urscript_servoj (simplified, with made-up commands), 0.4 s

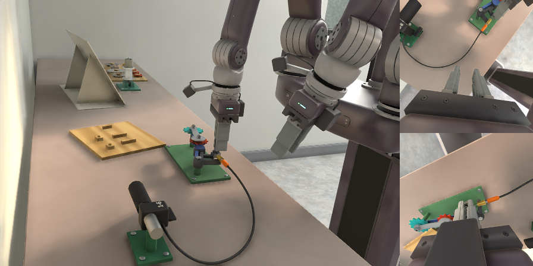R joints -22 15 40 109 1 15 -149, 338 -75 74, 1 1 -100, 18 98 1, 9. L joints 12 -11 43 125 56 27 54, 316 159 163, 18 -34 -92, -89 -46 0, 30. Torso joints 752. Base. Camera 718 709 419, -36 -87 -34, -93 35 7
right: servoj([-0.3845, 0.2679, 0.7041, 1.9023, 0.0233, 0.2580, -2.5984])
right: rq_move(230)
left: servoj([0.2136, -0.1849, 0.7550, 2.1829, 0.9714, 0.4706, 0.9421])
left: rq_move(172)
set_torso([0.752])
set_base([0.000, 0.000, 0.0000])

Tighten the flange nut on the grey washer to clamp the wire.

right: servoj([-0.3731, 0.2704, 0.6937, 1.8891, 0.0222, 0.2822, -2.7460])
right: rq_move(200)
set_base([0.000, 0.000, 0.0002])
